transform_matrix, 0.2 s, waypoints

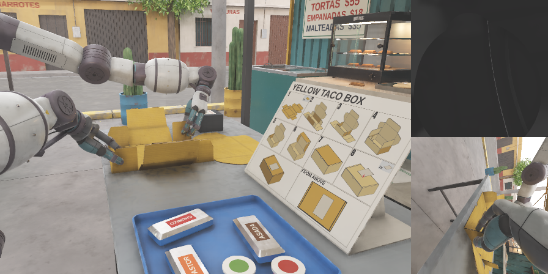R 526 -124 51, 71 -2 -70, 2 100 0, 15, tips 22 40 153, 30 77 155, 6 76 155. L 811 126 46, -49 1 -87, 2 100 0, 15, tips 22 -40 153, 29 -74 155, 6 -76 154. Base. Camera 465 -1042 374, 33 90 -28, 94 -35 0
right matrix: -0.703 0.024 0.711 0.526 0.016 1.000 -0.017 -0.124 -0.711 -0.001 -0.703 0.051; gripper: 0.015; thumb: 0.022 0.040 0.153; index: 0.030 0.077 0.155; middle: 0.006 0.076 0.155
left matrix: -0.873 0.022 -0.487 0.811 0.021 1.000 0.008 0.126 0.487 -0.003 -0.873 0.046; gripper: 0.015; thumb: 0.022 -0.040 0.153; index: 0.029 -0.074 0.155; middle: 0.006 -0.076 0.154
base: 0.000 0.000 0.000

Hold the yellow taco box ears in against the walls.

right matrix: -0.706 0.024 0.708 0.526 0.012 1.000 -0.022 -0.124 -0.708 -0.007 -0.706 0.051; gripper: 0.008; thumb: 0.022 0.044 0.153; index: 0.030 0.072 0.155; middle: 0.006 0.071 0.155
left matrix: -0.876 0.014 -0.482 0.811 0.013 1.000 0.006 0.126 0.482 -0.001 -0.876 0.046; gripper: 0.006; thumb: 0.022 -0.044 0.153; index: 0.029 -0.068 0.155; middle: 0.006 -0.071 0.154
